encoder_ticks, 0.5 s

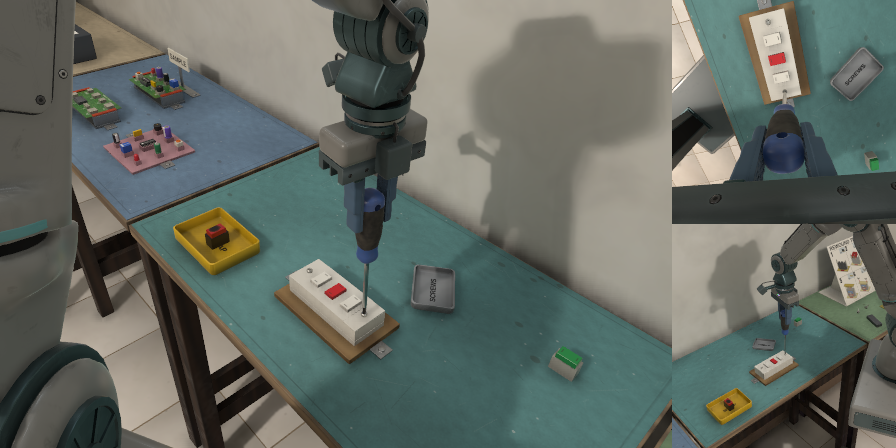R joints -15 23 -31 119 17 42 100, 478 -84 215, 1 -1 -100, 81 -59 1, 31. Torso joints 601. Base. Camera -13 -214 589, 75 26 -61, 34 -94 2
1875,2305,1693,3398,2238,2530,3185,31,601,0,0,2048

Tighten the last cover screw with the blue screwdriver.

1856,2300,1669,3393,2243,2547,3265,22,601,0,0,2048
